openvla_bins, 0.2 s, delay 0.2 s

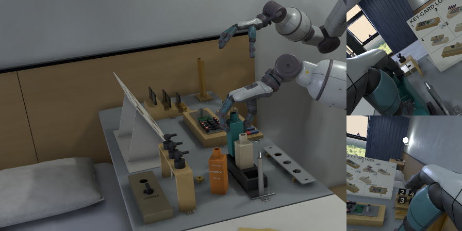R 286 -295 1983, -30 95 -4, -95 -30 -7, 119, tips 21 -14 152, 30 130 154, 6 130 154. L 204 35 1474, -21 94 28, 94 12 30, 44, tips 22 -25 153, 30 -89 154, 6 -90 154. Camera 737, -10 -93 -36

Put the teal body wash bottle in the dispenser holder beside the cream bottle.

128 128 128 128 128 128 255 128 128 128 128 128 128 128 128 128 129 131 129 128 127 129 63 128 128 128 128 128 128 128 128 128
